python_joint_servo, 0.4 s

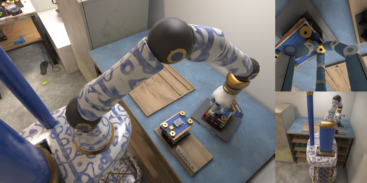R joints 31 37 8 88 -6 56 -142, 527 -220 966, -1 0 -100, -52 86 1, 16, tips 0 -14 146, 12 7 145, -17 9 147. Torso joints 568. Base. Camera 16 -317 1597, 38 48 -79, 79 -61 2
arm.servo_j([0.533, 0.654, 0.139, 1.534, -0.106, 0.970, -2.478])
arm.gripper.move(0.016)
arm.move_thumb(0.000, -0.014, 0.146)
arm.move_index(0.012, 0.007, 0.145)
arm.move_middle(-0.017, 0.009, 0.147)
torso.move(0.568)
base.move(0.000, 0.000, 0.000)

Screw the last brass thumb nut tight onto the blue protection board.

arm.servo_j([0.426, 0.653, -0.018, 1.530, 0.017, 0.969, -1.843])
arm.gripper.move(0.001)
arm.move_thumb(0.000, -0.011, 0.144)
arm.move_index(0.008, 0.005, 0.143)
arm.move_middle(-0.007, 0.005, 0.143)
